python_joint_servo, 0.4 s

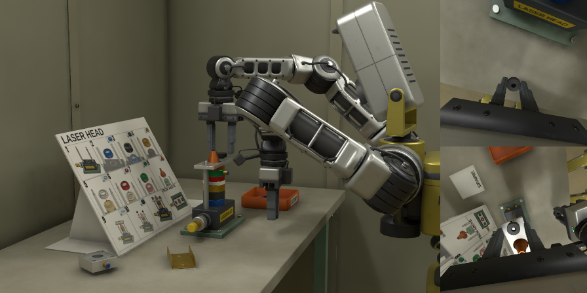R joints 135 4 -127 60 -36 91 140, 491 -42 197, 0 0 -100, -99 14 0, 44. L joints 126 18 -110 113 120 -71 87, 334 23 53, 0 1 -100, 6 -100 -1, 26. Torso joints 228. Base. Camera -50 1498 441, 33 -93 -14, -94 -33 0
right.servo_j([2.359, 0.062, -2.209, 1.051, -0.633, 1.591, 2.438])
right.gripper.move(0.044)
left.servo_j([2.197, 0.307, -1.925, 1.970, 2.093, -1.247, 1.527])
left.gripper.move(0.026)
torso.move(0.228)
base.move(0.000, 0.000, 0.000)

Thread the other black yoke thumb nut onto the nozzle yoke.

right.servo_j([2.399, 0.104, -2.189, 1.057, -0.638, 1.647, 2.360])
right.gripper.move(0.070)
left.servo_j([2.327, 0.455, -2.015, 1.888, 2.203, -1.340, 1.790])
left.gripper.move(0.000)
base.move(0.000, 0.000, 0.001)
